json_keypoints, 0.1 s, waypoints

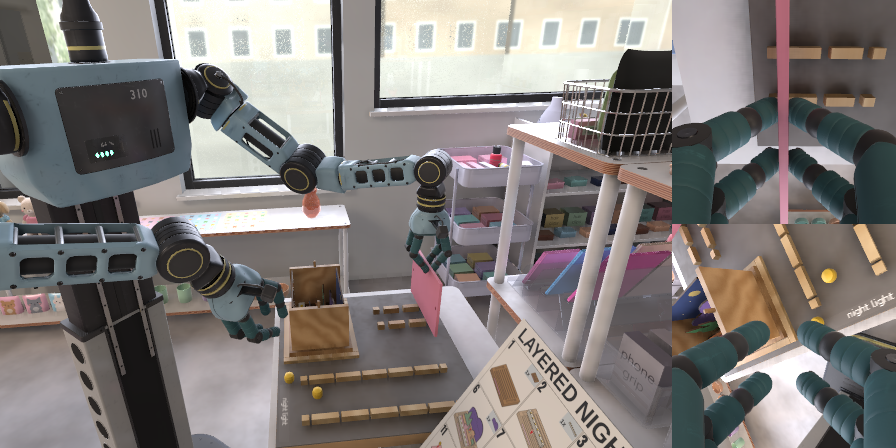R 445 -3 211, 9 58 -81, 17 -81 -56, 16, tips 19 -16 131, 19 16 131, -19 16 131, -19 -16 131. L 557 390 170, 0 0 -100, -76 -65 0, 0, tips 19 7 130, 19 -8 130, -19 -8 131, -19 8 130. Base. Camera 884 -422 637, -53 75 -39, 82 57 -2
{"right": {"points": [434.3, -71.8, 308.8, 442.4, 11.7, 221.2, 448.6, -17.2, 201.4], "thumb": [18.8, -15.9, 131.0], "index": [18.6, 15.8, 130.7], "middle": [-18.6, 15.8, 131.1], "ring": [-18.6, -15.8, 130.7]}, "left": {"points": [557.4, 389.7, 290.2, 549.7, 383.3, 170.2, 565.0, 396.3, 170.2], "thumb": [18.6, 7.2, 129.9], "index": [18.6, -8.0, 130.4], "middle": [-18.6, -7.5, 130.8], "ring": [-18.6, 7.8, 130.3]}, "base": [0.0, 0.0, 0.000]}

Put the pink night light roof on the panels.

{"right": {"points": [434.4, -71.9, 308.7, 442.6, 11.4, 220.9, 448.7, -17.1, 201.5], "thumb": [18.8, -16.1, 131.1], "index": [18.6, 15.3, 130.6], "middle": [-18.6, 15.4, 131.0], "ring": [-18.6, -15.9, 130.7]}, "left": {"points": [557.7, 390.6, 299.3, 549.5, 383.8, 179.3, 565.4, 397.2, 179.3], "thumb": [18.6, -17.6, 113.9], "index": [18.6, 27.2, 103.1], "middle": [-18.6, 29.6, 102.1], "ring": [-18.6, -28.2, 102.9]}}
